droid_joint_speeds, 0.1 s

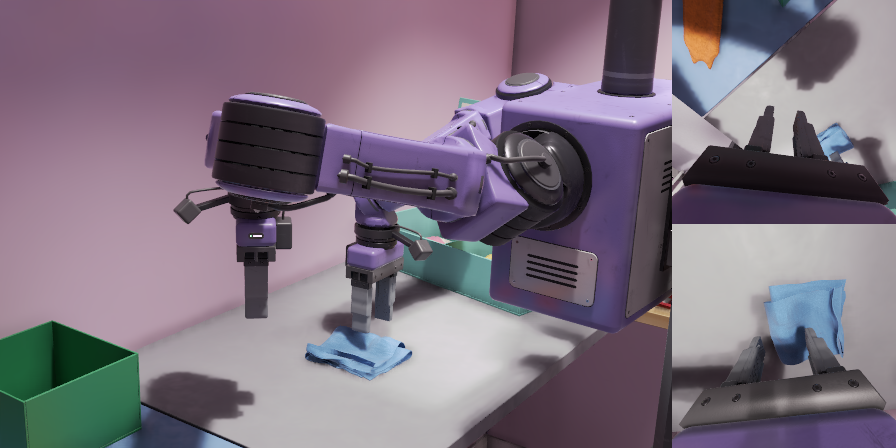R joints 90 19 73 101 -69 -85 101, 420 9 52, 0 3 -100, -12 99 3, 58. L joints 140 71 37 127 -54 -92 -59, 400 287 162, 0 0 -100, 71 -71 0, 29. Torso joints 754. Base. Camera -424 1126 625, 61 -74 -29, -77 -64 2

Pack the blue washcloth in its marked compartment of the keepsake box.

[-0.15, -0.02, -0.04, -0.09, -0.16, 0.09, -0.05, 0.39, -0.03, -0.01, 0.00, 0.00, -0.03, 0.03, 0.00, 0.69, 0.010, 0.000, 0.000, 0.00]
